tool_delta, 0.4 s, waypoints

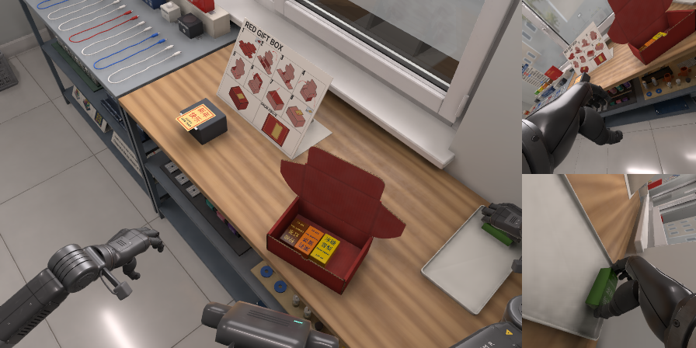R 675 1083 664, 37 86 33, -67 0 74, 82, tips 15 0 126, 21 97 126, 4 97 125, -12 93 121, -28 94 107. L -275 944 495, 10 98 15, -55 18 -82, 65, tips 15 -7 124, 21 -86 126, 4 -86 125, -13 -87 122, -28 -90 109. Base. Camera 1115, -1 78 63, 100 1 0

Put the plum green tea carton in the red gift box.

R488500479500500500485t501516501i499488501m500493500r500499500l500500500 L500500500500500500501t500500500i500500500m500500500r500500500l500501500 B500500500
